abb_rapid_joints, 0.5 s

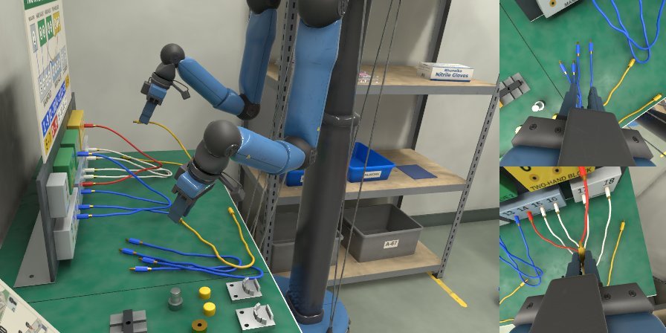R joints -9 -1 130 -6 -107 11, 467 -177 209, 40 -4 -91, -8 -100 1, 11. L joints 35 -2 118 28 -108 -67, 421 335 145, 34 -31 -89, -67 -74 0, 24. Torso joints 737. Base. Camera 528 1146 613, -29 -87 -39, -96 28 7
T_ROB_R: MoveAbsJ [-9.2,-0.6,130.4,-6.3,-106.6,10.9], vmax, fine, tool0;
T_ROB_R: g_MoveTo 11.3;
T_ROB_L: MoveAbsJ [35.2,-2.2,118.2,27.8,-107.6,-67.1], vmax, fine, tool0;
T_ROB_L: g_MoveTo 24.1;
Set_torso [737.4];
Set_base [0.0,0.0,0.0];

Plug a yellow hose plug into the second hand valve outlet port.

T_ROB_R: MoveAbsJ [-26.1,7.5,119.5,-11.4,-104.7,22.6], vmax, fine, tool0;
T_ROB_R: g_MoveTo 0.0;
Set_base [-0.1,0.0,0.0];
